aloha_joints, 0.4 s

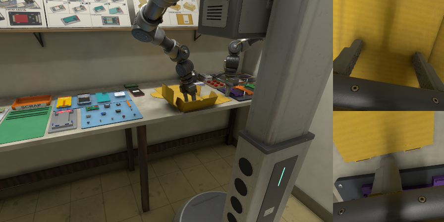R joints 59 35 -102 86 -57 -22 44, 444 -275 14, 0 1 -100, 100 5 0, 0. L joints 65 6 -117 80 -43 -16 72, 428 3 17, 1 -24 -97, -100 -4 0, 80. Torso joints 886. Base. Camera -470 547 463, 82 -36 -44, -40 -92 1
[1.132, 0.097, -2.035, 1.393, -0.755, -0.279, 1.262, 0.72, 1.035, 0.615, -1.783, 1.505, -0.998, -0.390, 0.766, 0.00, 0.886, 0.000, 0.000, 0.000]

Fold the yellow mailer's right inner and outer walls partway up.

[1.118, 0.093, -2.043, 1.366, -0.741, -0.269, 1.243, 0.73, 1.037, 0.595, -1.784, 1.484, -1.009, -0.384, 0.762, 0.00, 0.886, 0.000, 0.000, 0.000]
